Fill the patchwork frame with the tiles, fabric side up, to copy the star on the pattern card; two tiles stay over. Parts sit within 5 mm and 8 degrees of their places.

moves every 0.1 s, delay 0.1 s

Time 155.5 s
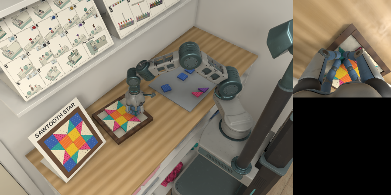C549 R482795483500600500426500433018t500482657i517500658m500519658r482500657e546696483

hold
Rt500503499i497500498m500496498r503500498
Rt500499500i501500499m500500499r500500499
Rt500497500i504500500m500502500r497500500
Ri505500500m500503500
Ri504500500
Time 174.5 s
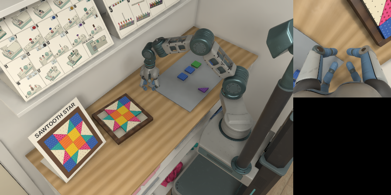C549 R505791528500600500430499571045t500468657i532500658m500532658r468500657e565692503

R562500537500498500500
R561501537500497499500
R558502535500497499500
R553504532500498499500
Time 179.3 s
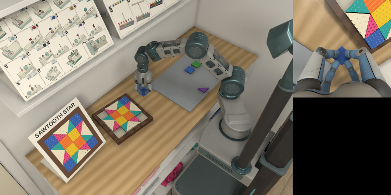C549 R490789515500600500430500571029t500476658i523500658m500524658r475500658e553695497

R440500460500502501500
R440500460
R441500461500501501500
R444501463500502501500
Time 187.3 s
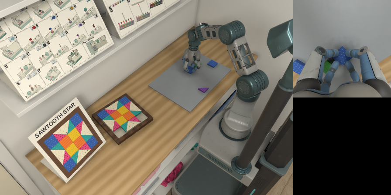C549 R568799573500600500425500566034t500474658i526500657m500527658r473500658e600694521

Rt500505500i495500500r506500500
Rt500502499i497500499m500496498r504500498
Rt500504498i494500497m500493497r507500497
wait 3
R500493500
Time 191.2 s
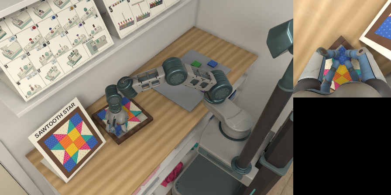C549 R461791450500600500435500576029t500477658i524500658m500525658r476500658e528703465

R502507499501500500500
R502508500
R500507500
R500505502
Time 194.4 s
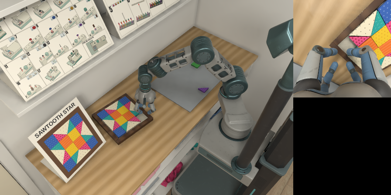C549 R499791486499600500432500573045t500468658i532500657m500532657r468500657e559689483

R553500550500499499500
R553499550500499499500
R553499551500499499500
R552500551500499499500e538496515
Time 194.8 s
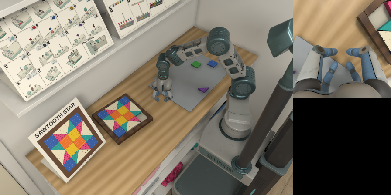C549 R522790507499600500430500572045t500468658i532500657m500532657r468500657e577684492

R553500550500499499500
R554500550500499499500
R552499550501498500500
R552500550
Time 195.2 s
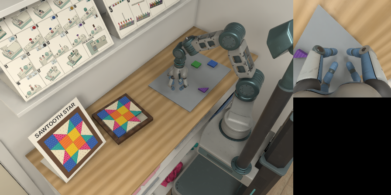C549 R545790529500600499429500570045t500468658i532500657m500532657r468500657e593682498

R553500551500499499500
R553500551500499499500
R552500551
R553500550501499500500e524509519
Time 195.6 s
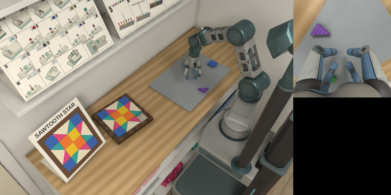C549 R568790551500600499427500569045t500468658i532500657m500532657r468500657e604682505

R553500550501498500500e525513520
R553501549
R549502547501499499500
R544504543501499499500
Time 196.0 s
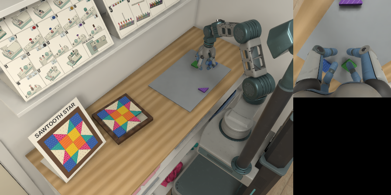C549 R591791572500600500426500567045t500468658i532500657m500532657r468500657e614687514

R536505535
R528505526501499500500
R517504517
R509503509
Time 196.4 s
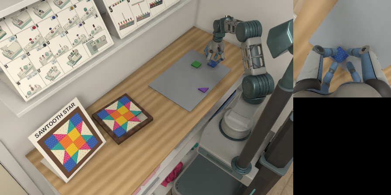C549 R606793586500600500425500566045t500468658i532500657m500532657r468500657e620693523

R503501504
hold
hold
hold
R499507500
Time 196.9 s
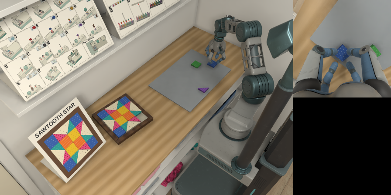C549 R607793588500600500425500566045t500468658i532500657m500532657r468500657e621694525

R499514500
R499514500
R500509500
R500505500
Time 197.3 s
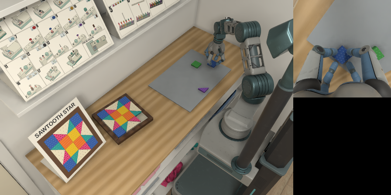C549 R607797588500600500425500566045t500468657i532500657m500532657r468500657e620696526

hold
hold
hold
Rt500505500i495500500m500496500r505500500
hold
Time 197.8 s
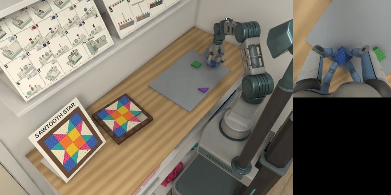C549 R607799588500600500425500566045t500468658i532500657m500532657r468500657e620697527

Rt500505500i495500500m500496500r505500500
Rt500505500i495500500m500496500r505500500
Rt500505500i495500500m500496500r505500500
Rt500505500i495500500m500496500r505500500
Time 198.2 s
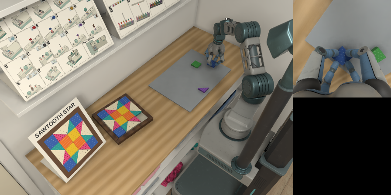C549 R607799588500600500425500566035t500474658i527500658m500527657r473500657e620697527

Rt500505500i495500500m500496500r505500500
Rt500501500i499500500m500498500r500500499
Rt500504498i495500498m500496498r505500498
Ri494500497m500495497r506500497
hold
Rm500495498
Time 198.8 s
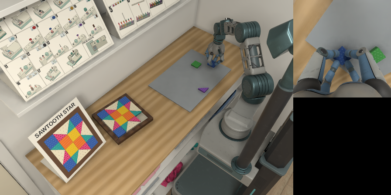C549 R607798588500600500425500566030t500476658i524500658m500525657r476500658e620697527

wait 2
R500492500
R499484500
R496484496
R491488491
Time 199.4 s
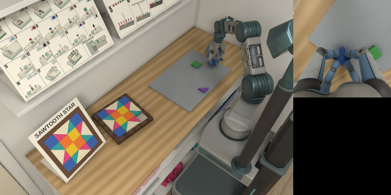C549 R607794588500600501425500566030t500476658i524500658m500525657r476500658e620695526

R482493482499501500500e495493489
R472497474e491491485
R463499464500501500500e487487480
R455499457500502500500e483485477
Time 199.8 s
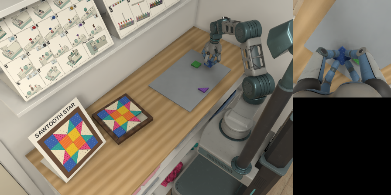C549 R597792579500600500426500567030t500476658i524500658m500525657r476500658e618691521

R451499452e480486477
R448500450499501500500e479488477
R447500449499502500500
R448500448
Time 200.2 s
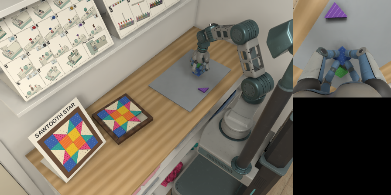C549 R576792558500600500427500569030t500476658i524500658m500525657r476500658e610685510

R448500448499501500500
R447500449499502500500
R447500449
R447500449500501501500e473501484
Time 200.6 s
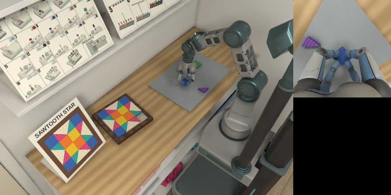C549 R553792536501600500429500571030t500476658i524500658m500525657r476500658e599682502

R448499449500502501500e472503484
R448499449e469504485
R447498449499501500500e467505485
R447496449499502500500e466507485
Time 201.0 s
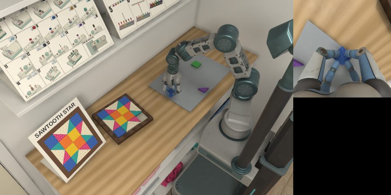C549 R530792514500600500431500572030t500476658i524500658m500525657r476500658e586682495

R448495449
R449496449500501501500
R451498452500501501500
R455500457500502500500
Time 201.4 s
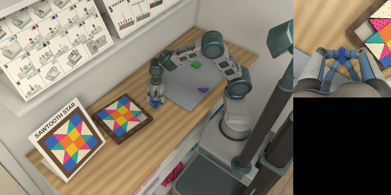C549 R508790492500600500433500574030t500476658i524500658m500525657r476500658e570685488

R463502465
R472503473
R483502482
R491501491
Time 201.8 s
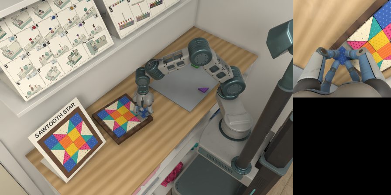C549 R493791478501600500434501575030t500476658i524500658m500525657r476500658e556690481

R496500497
hold
R500500500500500501500
hold
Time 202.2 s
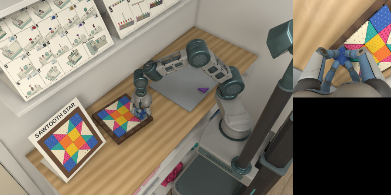C549 R491791476501600500434500575030t500476658i524500658m500525657r476500658e554690480

hold
R501503500
R501506499
R501508499500501500500
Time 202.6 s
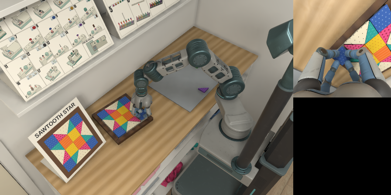C549 R492792476500600500434500575030t500476658i524500658m500525657r476500658e554690480

R500507499
R498505500
R497503500
R497503500
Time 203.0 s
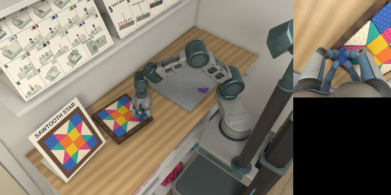C549 R491794476500600500435500576030t500476658i524500658m500525657r476500658e553692480

R499504500
hold
hold
hold
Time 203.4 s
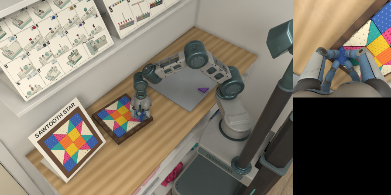C549 R491796476500600500435500576030t500476658i524500658m500525657r476500658e552692480

Ri495500498m500496498r505500498
Rt500500499i498500499m500498499r502500499
Rt500497500i502500500m500502500r498500500
Rt500496500i504500500m500503501r497500500
Rt500496500m500503500r496500500
Rm500502500
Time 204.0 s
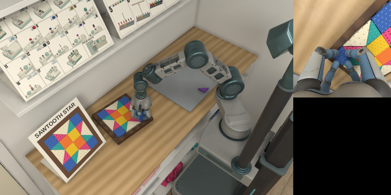C549 R491796476500600500435500576034t500473658i526500658m500526657r474500658e552692480

Rr499500500
hold
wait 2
R500485500t500488500i512500500m500512500r488500500
R500471500t500476500i524500500m500524500r476500500
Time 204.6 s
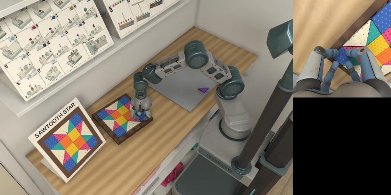C549 R491795476500600500435500576037t500472657i528500658m500528657r472500658e552692480

R503466501500502500500t500476500i525500500m500525500r475500500e515491502
R506469503500505500500e514491502
R512471507500510500500i508500499e519489504
R518472509500515499500e524487505
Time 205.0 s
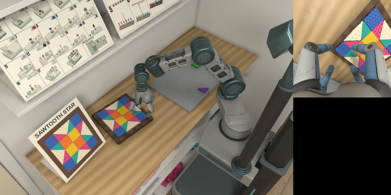C549 R492781477499600500439500579087t500447657i553500658m500553657r448500658e558688480

R524471513500520499500e527483505
R527473514500523499500e530484506
R525474513499521499500
R523472511499518500500
